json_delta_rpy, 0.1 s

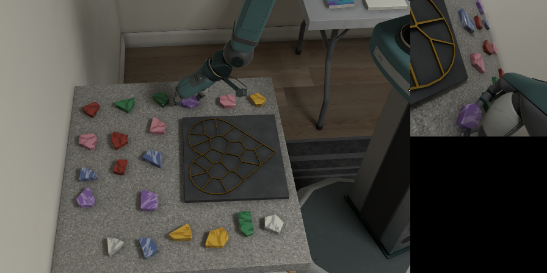R 538 -289 17, -2 -40 -92, 100 -4 0, 27, tips 15 17 124, 15 73 125, 6 44 68. Base. Camera 887 651 1063, -25 -59 -77, -92 39 0

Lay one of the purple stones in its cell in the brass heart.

{"arm": {"position": {"x": 0.1, "y": 0.1, "z": 4.1}, "rotation": {"roll": -1.2, "pitch": -0.1, "yaw": 1.1}, "grip": 0.13, "middle": {"middle_x": 0.0, "middle_y": 0.0, "middle_z": -1.4}}}
